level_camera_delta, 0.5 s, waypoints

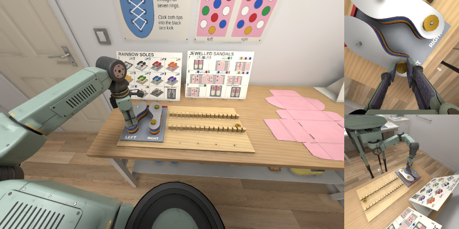R -197 405 371, 0 100 0, 45 0 -89, 25. Base. Head 3 45. Camera 497, 0 71 71, 100 0 0

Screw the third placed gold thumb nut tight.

R501499500500630500475 B500500500
